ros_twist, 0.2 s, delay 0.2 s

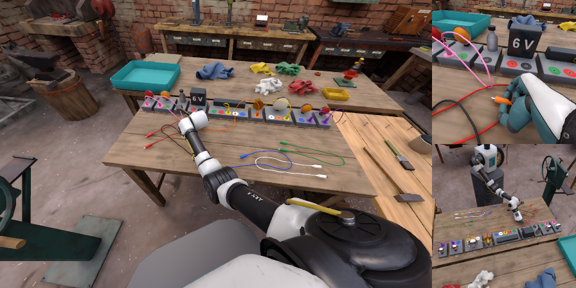R 725 -141 801, 32 42 -85, 79 -61 0, 2, tips 18 34 106, 19 57 108, 6 44 65, -10 40 59, -21 40 53. Base. Camera 102 -33 1390, 57 -27 -78, -39 -92 3

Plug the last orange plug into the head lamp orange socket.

twist: {linear: {x: -0.146, y: -0.175, z: 0.061}, angular: {x: -0.43, y: 0.10, z: 0.17}}
gripper: {position: 0.000}
thumb: {thumb_x: -0.001, thumb_y: 0.005, thumb_z: 0.001}
index: {index_x: 0.000, index_y: 0.000, index_z: 0.000}
middle: {middle_x: 0.000, middle_y: -0.001, middle_z: -0.005}
ring: {ring_x: 0.001, ring_y: 0.004, ring_z: -0.005}
little: {little_x: 0.000, little_y: 0.000, little_z: 0.000}
cmd_vel: {linear: {x: 0.000, y: 0.000}, angular: {z: 0.00}}
